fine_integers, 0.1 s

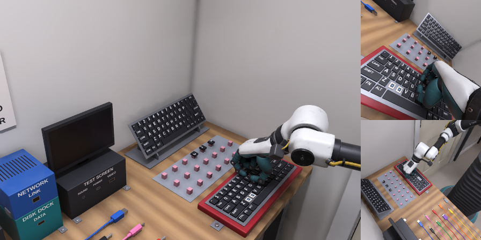R 410 -431 823, 0 0 -100, 100 -10 0, 5, tips 18 32 107, 18 59 108, 6 44 66, -10 42 59, -22 41 54. Base. Camera 202 226 1360, 47 -73 -49, -82 -56 5
40977,-43091,82286,23262,21084,15,474,1772,3184,10691,1848,5881,10829,617,4436,6586,-960,4160,5936,-2151,4073,5361,0,0,0

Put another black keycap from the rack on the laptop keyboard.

40993,-43079,82288,23268,21091,1,603,1772,2984,10691,1848,6081,10829,618,4445,6588,-973,4110,5998,-2125,4076,5349,-3,4,2
